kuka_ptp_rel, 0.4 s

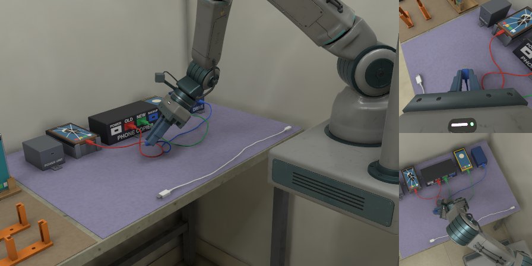R joints -48 44 -32 124 116 50 36, 504 279 79, 29 61 -74, 90 -43 0, 15. Torso joints 545. Camera -340 937 537, 65 -65 -38, -71 -70 -2

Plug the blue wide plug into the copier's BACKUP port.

PTP_REL {A1 0.15, A2 -1.30, A3 -3.26, A4 10.74, A5 15.06, A6 1.47, A7 -4.53}
GRIP(0.0)
